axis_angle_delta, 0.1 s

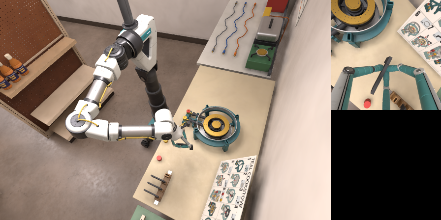R 460 -306 196, 29 11 -95, 37 -93 0, 3, tips 0 -12 199, 6 3 197, -3 3 199. Base. Camera 725 -667 1222, -41 41 -82, 83 54 -14

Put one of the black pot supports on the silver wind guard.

position: 2.7 6.4 0.3; rotation: 0.01 0.01 1.00 5.0; gripper: 0.4; thumb: 0.0 1.6 -0.6; index: -0.9 -0.9 -0.5; middle: 1.0 -1.6 -0.7
base: 0.0 0.0 0.0
